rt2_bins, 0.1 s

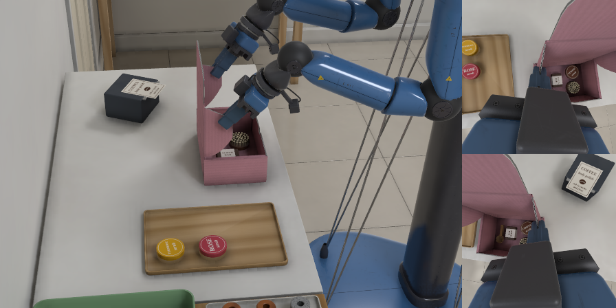R 503 -117 185, 63 16 -76, 25 -97 0, 2. L 504 113 185, 63 -16 -76, -26 -97 0, 2. Base. Camera 665 1464 1072, -10 -81 -58, -99 12 2

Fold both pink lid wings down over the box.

0 125 131 127 129 121 110 255 125 124 127 127 121 145 255 128 128 128
